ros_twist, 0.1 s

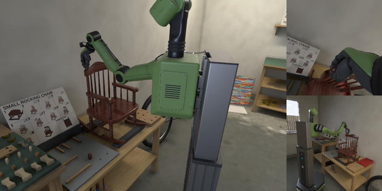R 649 -403 496, 1 0 -100, 80 -60 1, 12, tips 14 31 124, 24 56 125, 6 59 126, -10 43 56. Base. Camera 17 767 838, 18 -90 -39, -98 -21 3

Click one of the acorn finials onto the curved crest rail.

twist: {linear: {x: 0.002, y: -0.002, z: -0.030}, angular: {x: 0.00, y: 0.00, z: 0.00}}
gripper: {position: 0.001}
thumb: {thumb_x: -0.009, thumb_y: -0.011, thumb_z: 0.010}
index: {index_x: -0.001, index_y: 0.015, index_z: 0.000}
middle: {middle_x: 0.003, middle_y: 0.013, middle_z: 0.001}
ring: {ring_x: 0.000, ring_y: 0.000, ring_z: 0.000}
cmd_vel: {linear: {x: 0.000, y: 0.000}, angular: {z: 0.00}}
